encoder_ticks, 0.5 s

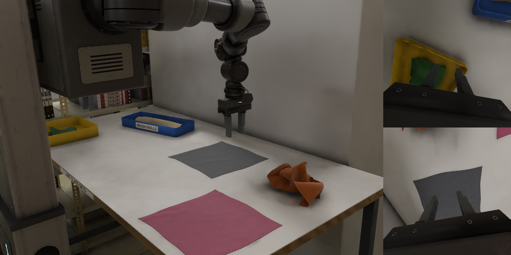R joints 86 -8 -119 60 -64 10 72, 566 -8 122, 0 0 -100, -100 1 0, 47. L joints 80 79 -112 67 -60 10 -88, 352 725 121, 0 0 -100, 19 -98 0, 40. Torso joints 859. Base. Camera -288 -893 514, 58 76 -29, 79 -61 -4
3028,1961,698,2733,1325,2161,2866,47,2957,2951,774,2806,1370,2164,1042,40,859,0,0,2048

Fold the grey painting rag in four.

3027,1962,698,2733,1325,2161,2865,47,2962,2945,794,2852,1352,2134,1123,40,859,0,0,2048
